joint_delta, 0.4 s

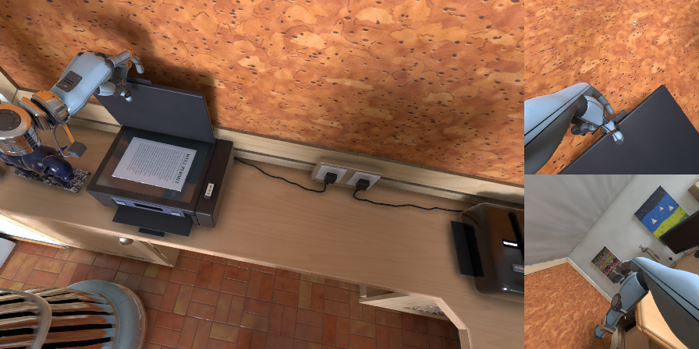R joints 42 9 7 123 30 -68 81, 566 -42 760, 23 97 -4, 96 -23 13, 108, tips 16 23 126, 25 155 127, 7 155 127, -11 156 122, -28 156 103. L joints -20 69 -13 115 -26 -91 109, 326 611 391, 20 55 -81, -29 -76 -58, 26, tips 16 -53 128, 16 -122 127, 7 -70 81, -10 -63 71, -21 -60 61. Torso joints 655. Camera 668 186 837, -1 49 -87, 98 18 8

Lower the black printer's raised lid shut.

R499499499499499503499500 L532454447475463492508491t499495500i500504500m500501500r500500501l501500501 T501
